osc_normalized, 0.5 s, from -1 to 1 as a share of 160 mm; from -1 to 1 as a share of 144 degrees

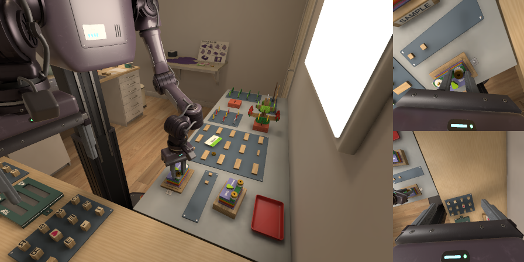R 398 -322 365, 0 0 -100, 0 -100 0, 110. L 378 29 64, 0 0 -100, -46 -89 0, 30. Base. Camera 715 -398 595, -44 73 -53, 84 54 3

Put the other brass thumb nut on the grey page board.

[0.002, 0.001, -0.001, 0.000, 0.000, 0.000, -1.00, 0.004, 0.000, -0.004, 0.001, 0.000, -0.181, 0.77, 0.000, 0.000, 0.000]
